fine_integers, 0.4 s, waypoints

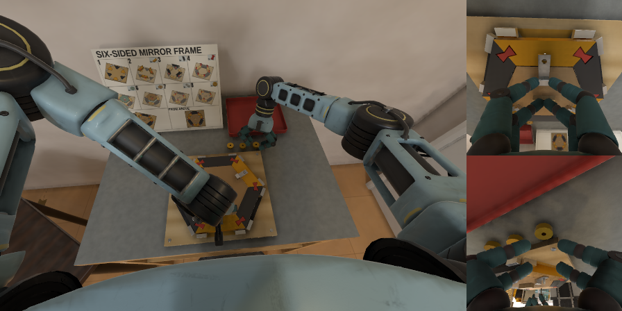R 499 -121 25, -38 18 -91, -43 -90 0, 32, tips 19 -24 109, 19 24 109, -19 24 109, -19 -24 109. L 284 22 72, 27 0 -96, -1 100 0, 12, tips 19 13 131, 19 -15 131, -19 -8 129, -19 7 128. Base. Head -5 58. Camera 123 -7 587, 53 -5 -85, -9 -100 0
49875,-12113,2475,-29005,6610,6422,3217,1850,-2405,10896,1857,2432,10894,-1857,2424,10886,-1857,-2419,10882,28363,2182,7229,-211,28728,38,1193,1862,1325,13078,1857,-1488,13063,-1857,-758,12851,-1857,658,12839,0,0,0,-882,10118

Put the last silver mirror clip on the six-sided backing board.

49852,-12082,2476,-29017,6617,6426,3141,1851,-2410,10889,1857,2365,10897,-1857,2357,10888,-1857,-2351,10884,28386,2273,6935,-289,28690,46,0,1862,800,12918,1857,-780,12796,-1857,-630,12788,-1857,534,12777,10,8,4,-880,10118
